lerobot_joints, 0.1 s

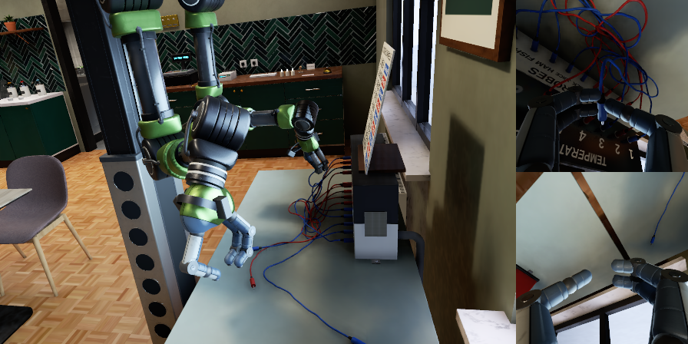R joints 46 -3 121 -35 -95 -115, 316 -539 319, 14 -6 -99, 47 88 2, 25, tips 0 -22 129, 12 20 131, -12 20 130. L joints -15 -10 104 -36 -109 -43, 410 219 182, 29 10 -95, -53 84 -8, 4, tips 0 11 126, 12 -9 130, -12 -10 131. Torso joints 831. Base. Camera 511 -1012 679, -23 90 -36, 97 21 -11
{"right_j1.pos": 45.7, "right_j2.pos": -3.0, "right_j3.pos": 120.6, "right_j4.pos": -34.5, "right_j5.pos": -94.9, "right_j6.pos": -114.7, "right_grip.pos": 20, "right_thumb_x.pos": 0.0, "right_thumb_y.pos": -21.7, "right_thumb_z.pos": 129.5, "right_index_x.pos": 11.5, "right_index_y.pos": 20.1, "right_index_z.pos": 130.9, "right_middle_x.pos": -11.5, "right_middle_y.pos": 20.4, "right_middle_z.pos": 130.4, "left_j1.pos": -15.3, "left_j2.pos": -10.4, "left_j3.pos": 104.0, "left_j4.pos": -36.5, "left_j5.pos": -109.0, "left_j6.pos": -43.2, "left_grip.pos": 3, "left_thumb_x.pos": 0.0, "left_thumb_y.pos": 11.4, "left_thumb_z.pos": 126.2, "left_index_x.pos": 11.5, "left_index_y.pos": -9.5, "left_index_z.pos": 129.8, "left_middle_x.pos": -11.5, "left_middle_y.pos": -10.3, "left_middle_z.pos": 131.1, "t1.pos": 830.8, "forward.pos": 0.0, "left.pos": 0.0, "turn_left.pos": 0.0}

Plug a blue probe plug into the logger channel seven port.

{"right_j1.pos": 45.8, "right_j2.pos": -3.1, "right_j3.pos": 120.7, "right_j4.pos": -34.5, "right_j5.pos": -94.9, "right_j6.pos": -114.8, "right_grip.pos": 20, "right_thumb_x.pos": 0.0, "right_thumb_y.pos": -21.6, "right_thumb_z.pos": 129.5, "right_index_x.pos": 11.5, "right_index_y.pos": 20.4, "right_index_z.pos": 131.0, "right_middle_x.pos": -11.5, "right_middle_y.pos": 19.8, "right_middle_z.pos": 130.5, "left_j1.pos": -24.1, "left_j2.pos": -6.1, "left_j3.pos": 99.7, "left_j4.pos": -38.6, "left_j5.pos": -104.9, "left_j6.pos": -60.4, "left_grip.pos": 0, "left_thumb_x.pos": 0.0, "left_thumb_y.pos": 2.1, "left_thumb_z.pos": 120.7, "left_index_x.pos": 11.5, "left_index_y.pos": -0.9, "left_index_z.pos": 125.2, "left_middle_x.pos": -11.5, "left_middle_y.pos": 1.4, "left_middle_z.pos": 124.4, "t1.pos": 830.8, "forward.pos": 0.0, "left.pos": -0.2, "turn_left.pos": 0.0}
